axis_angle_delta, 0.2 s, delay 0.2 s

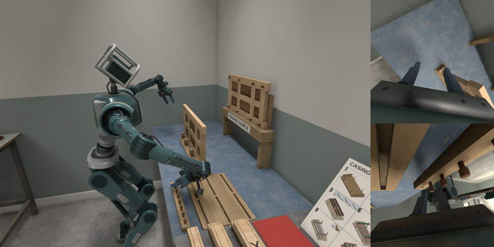R 304 -373 52, -55 54 -63, -71 -71 1, 24. L 407 401 294, 40 10 -91, 66 -72 21, 59. Base. Camera 175 -1278 692, 19 92 -33, 98 -22 -3

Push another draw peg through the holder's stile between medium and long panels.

right position: 0.0 0.0 -0.3; rotation: -0.34 -0.93 -0.14 0.4
left position: 0.0 0.0 0.0
